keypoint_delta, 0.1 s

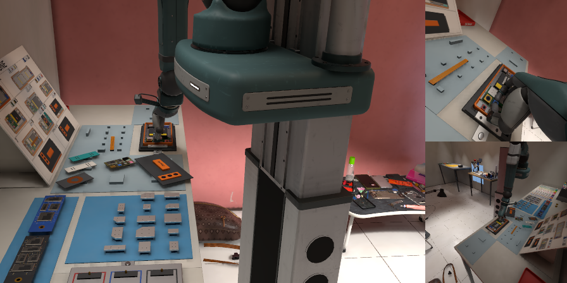R -154 516 1248, -14 98 -10, -13 8 99, 1, tips 18 34 106, 18 57 108, 7 44 65. Base. Camera 527, 1 38 93, 100 -3 0

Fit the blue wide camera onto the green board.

R500501500501499495499500504t500499499i500501500m500500501 B500500500
